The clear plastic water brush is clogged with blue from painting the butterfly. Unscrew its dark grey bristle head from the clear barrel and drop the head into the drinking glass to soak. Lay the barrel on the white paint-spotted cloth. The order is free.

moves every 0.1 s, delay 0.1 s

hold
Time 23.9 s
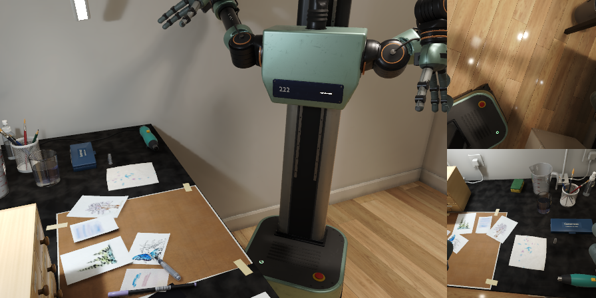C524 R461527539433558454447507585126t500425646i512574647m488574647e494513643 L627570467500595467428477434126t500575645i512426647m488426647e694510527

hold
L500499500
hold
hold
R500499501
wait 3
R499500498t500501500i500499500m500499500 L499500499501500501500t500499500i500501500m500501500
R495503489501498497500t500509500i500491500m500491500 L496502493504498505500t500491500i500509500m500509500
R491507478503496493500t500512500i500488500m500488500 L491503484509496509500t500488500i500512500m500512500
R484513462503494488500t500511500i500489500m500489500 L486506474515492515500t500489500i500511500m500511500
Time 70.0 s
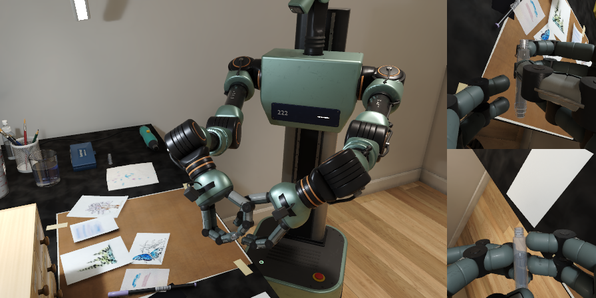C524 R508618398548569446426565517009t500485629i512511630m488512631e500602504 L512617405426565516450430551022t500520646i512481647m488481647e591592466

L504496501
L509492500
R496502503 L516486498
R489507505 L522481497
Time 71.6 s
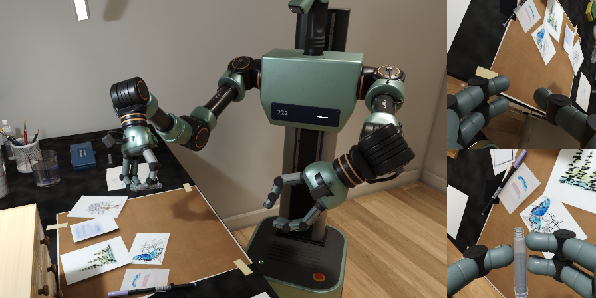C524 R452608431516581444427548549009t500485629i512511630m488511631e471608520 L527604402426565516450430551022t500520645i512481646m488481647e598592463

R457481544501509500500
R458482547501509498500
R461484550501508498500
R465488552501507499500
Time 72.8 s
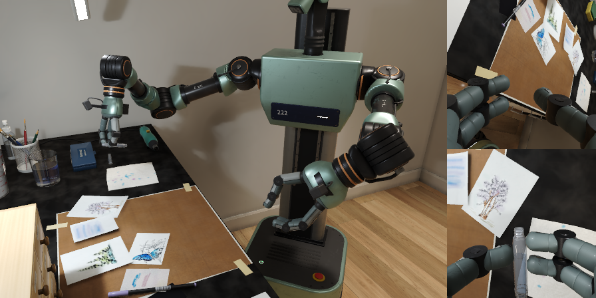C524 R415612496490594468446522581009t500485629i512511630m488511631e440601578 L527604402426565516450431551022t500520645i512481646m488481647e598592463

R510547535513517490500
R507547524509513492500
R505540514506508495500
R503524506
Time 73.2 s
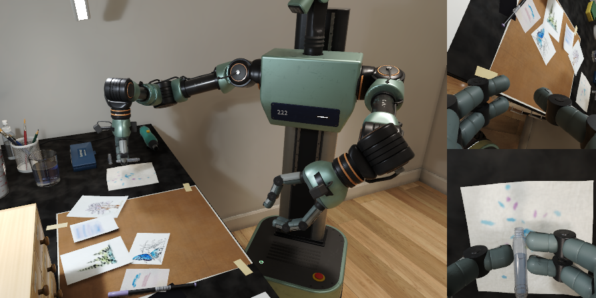C524 R419634511498599490469509595009t500485629i512511630m488511631e440597591 L527604402426565516450431551022t500520645i512481646m488481647e598592463

R501510502
R501502501
hold
hold
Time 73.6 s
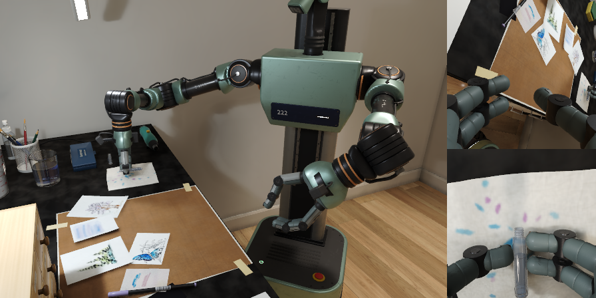C524 R419641512499600492472507596009t500485629i512511630m488511631e441600592 L527604402426565516450431551022t500520645i512481646m488481647e598592463

hold
hold
hold
R502498500
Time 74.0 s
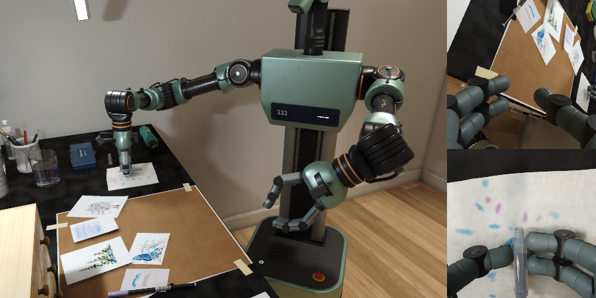C524 R419641512499600492471507596009t500485629i512511630m488511631e441600592 L527604402426565516450431551022t500520645i512481646m488481647e598592463

hold
hold
hold
R501500502
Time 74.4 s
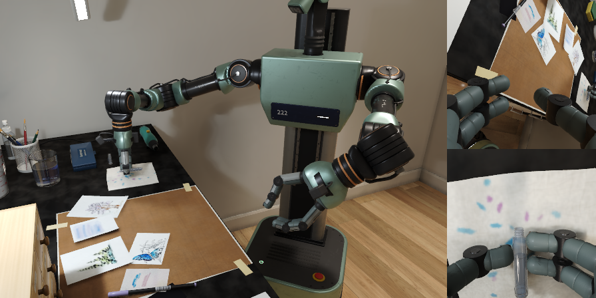C524 R419641512499600492471507596009t500485629i512511630m488511631e441600591 L527604402426565516450431551022t500520645i512481646m488481647e598592463

R501502502
R501504501
R501504501
R501504501
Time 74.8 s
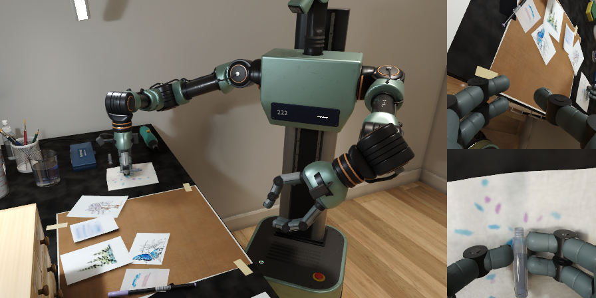C524 R419642512499600492471507596009t500485629i512511630m488511631e442601591 L527604402426565516450431551022t500520645i512481646m488481647e598592463

R501504501
R502504501
R501499501
hold
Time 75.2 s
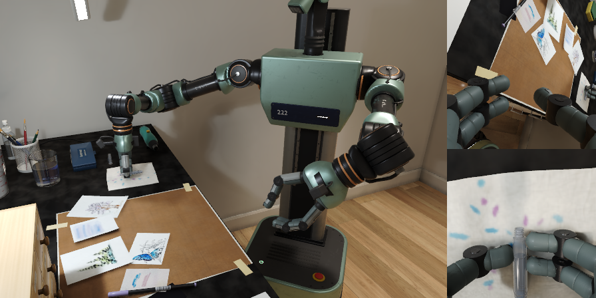C524 R419644512499600492471507596009t500485629i512511630m488511630e442602592 L527604402426565516450431551022t500520645i512481646m488481647e598592463

hold
hold
hold
hold
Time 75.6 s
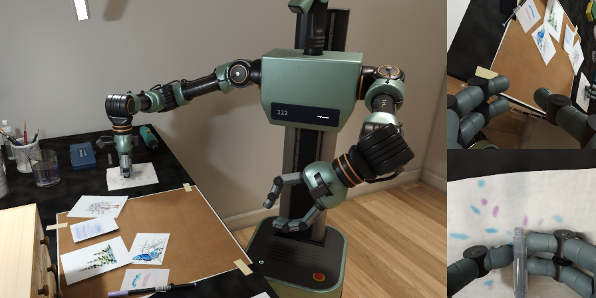C524 R419644512499600492471507596009t500485629i512511630m488511631e442602591 L527604402426565516450431551022t500520645i512481646m488481647e598592463

hold
Rt500501500i500499500m500500499
R502498501t500497500i500504500m500505500
Rt500493501i500509500m500509500
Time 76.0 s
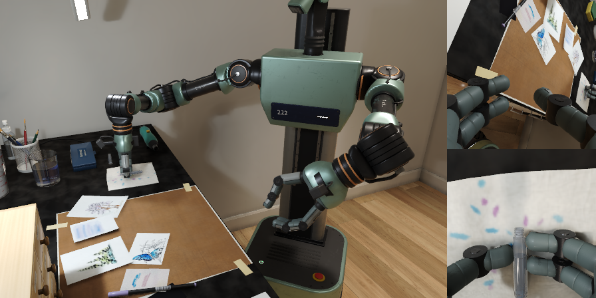C524 R419644512499600492471507596009t500485629i512511630m488511630e442602591 L527604402426565516450431551022t500520645i512481646m488481647e598592463

Rt500492501i500510500m500510500
Rt500494500
hold
hold
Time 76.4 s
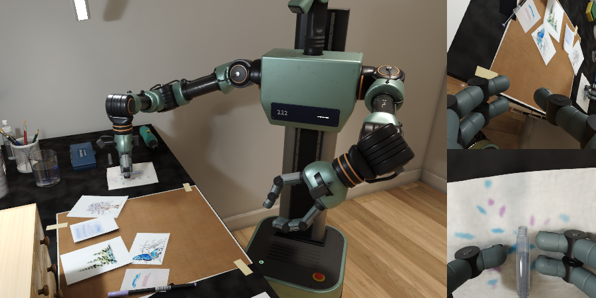C524 R419644512499600492471507596025t500478630i512520631m488520630e442601592 L527604402426565516450431551022t500520645i512481646m488481647e598592463

hold
hold
Rm500501501
hold
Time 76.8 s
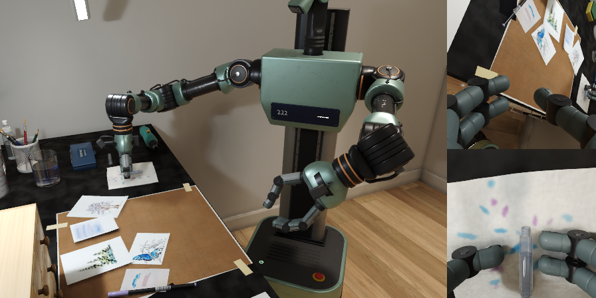C524 R419644512499600492471507596028t500477630i512522631m488522630e442601592 L527604402426565516450431551022t500520645i512481646m488481647e598592463

R501498501
R501497501
R501496501
R501492501
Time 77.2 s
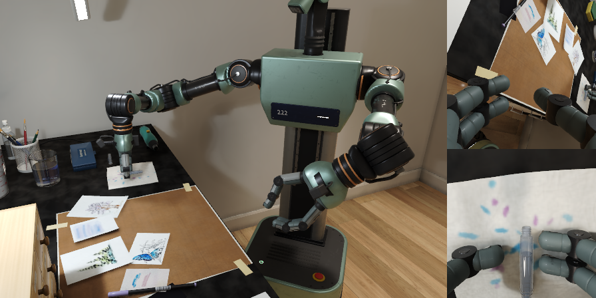C524 R419643512499600492471507596028t500477630i512522631m488522631e442601592 L527604402426565516450431551022t500520645i512481646m488481647e598592463

R501488502
R500482499498500502500
R498475495496500505500
R496469489495500508500
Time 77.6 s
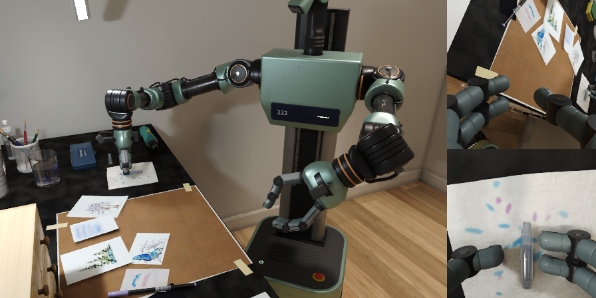C524 R419639512498600491471508595028t500477630i512522631m488522631e441599592 L527604402426565516450431551022t500520645i512481646m488481647e598592463

R494467485494500509500
R494472484494500509500
R495481488495500508500
R498489493496500505500
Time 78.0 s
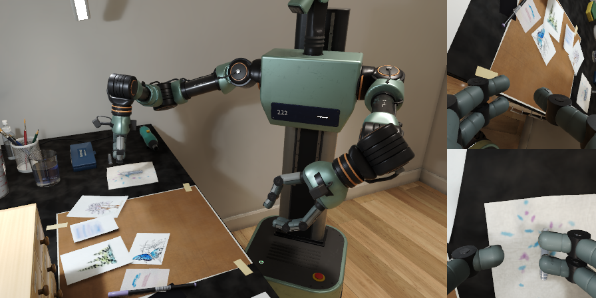C524 R416626505486598483470512595028t500477630i512522631m488522631e440599587 L527604402426565516449431551022t500520645i512481646m488481647e598592463

R500495498498500503500
hold
R501499501
hold
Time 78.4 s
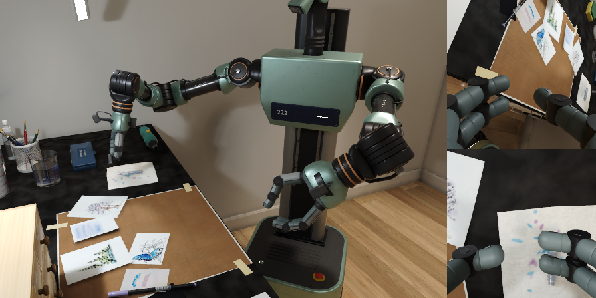C524 R415624503481596480469514594028t500477630i512522631m488522631e440600587 L527604402426565516450431551022t500520645i512481646m488481647e598592463

hold
hold
hold
hold
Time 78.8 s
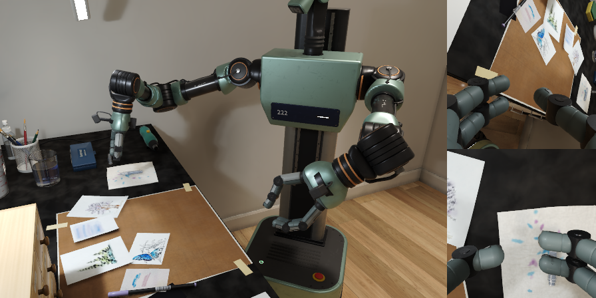C524 R415624503481596480469514594028t500477630i512522631m488522631e440600587 L527604402426565516450431551022t500520645i512481646m488481647e598592463

hold
hold
hold
hold
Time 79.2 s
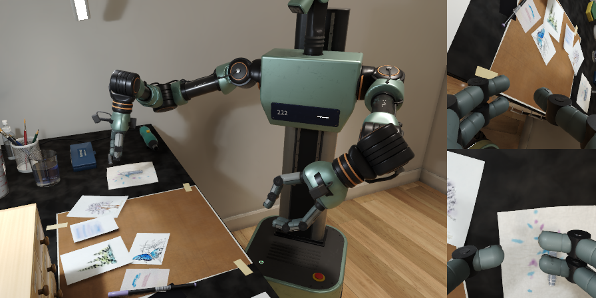C524 R415624503481596480469514594028t500477630i512522631m488522631e440600587 L527604402426565516450431551022t500520645i512481646m488481647e598592463

hold
hold
hold
hold
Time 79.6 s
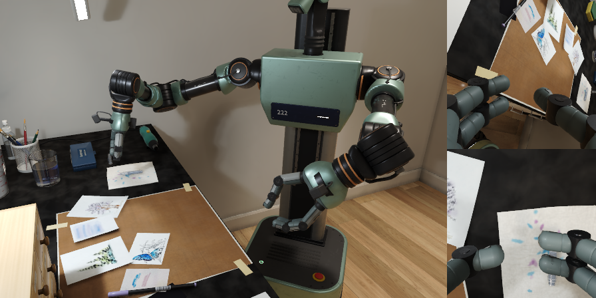C524 R415624503481596480469514594028t500477630i512522631m488522631e440600587 L527604402426565516450431551022t500520645i512481646m488481647e598592463

done
